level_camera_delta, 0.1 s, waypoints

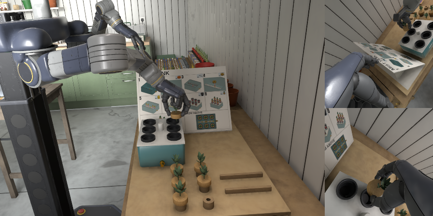R 27 386 926, 1 100 0, 99 -1 -11, 37, tips 14 22 124, 24 73 125, 7 73 125, -10 42 56, -22 41 51. L -167 199 1229, 0 100 0, -92 0 40, 96, tips 15 12 123, 21 -106 124, 4 -106 125, -13 -107 122, -28 -104 102. Base. Camera 560, -2 37 93, 100 6 0

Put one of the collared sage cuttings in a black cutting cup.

R489500546500503500486t502511498i499494499m500495499r500499501l500500500 L499500500500500500500 B500500500
